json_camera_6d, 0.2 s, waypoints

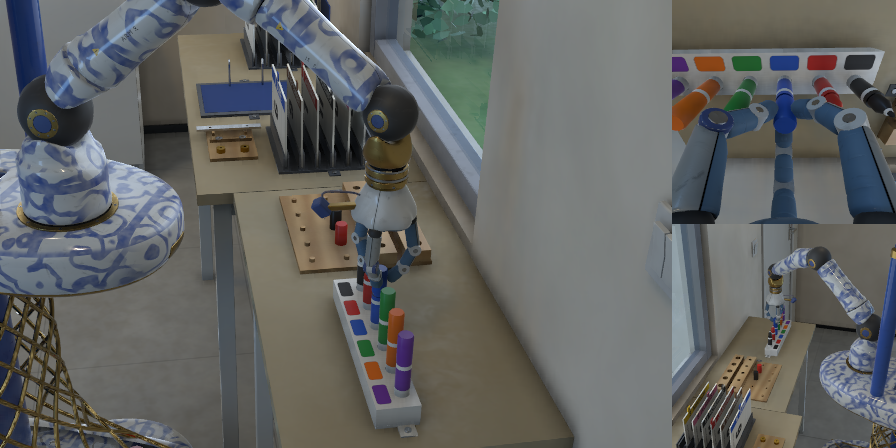R 64 72 1392, -3 87 49, 35 -45 82, 15, tips 0 -15 146, 14 8 145, -14 8 146. Base. Camera 867, 3 -87 -49
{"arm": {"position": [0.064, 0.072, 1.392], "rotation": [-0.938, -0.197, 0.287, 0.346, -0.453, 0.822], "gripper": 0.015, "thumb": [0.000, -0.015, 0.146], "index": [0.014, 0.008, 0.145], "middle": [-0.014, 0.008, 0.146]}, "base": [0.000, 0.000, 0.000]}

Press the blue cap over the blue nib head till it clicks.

{"arm": {"position": [0.064, 0.074, 1.393], "rotation": [-0.938, -0.196, 0.287, 0.346, -0.452, 0.822], "gripper": 0.001, "thumb": [0.000, 0.001, 0.137], "index": [-0.006, -0.003, 0.133], "middle": [0.006, -0.005, 0.133]}, "base": [0.000, 0.000, 0.000]}
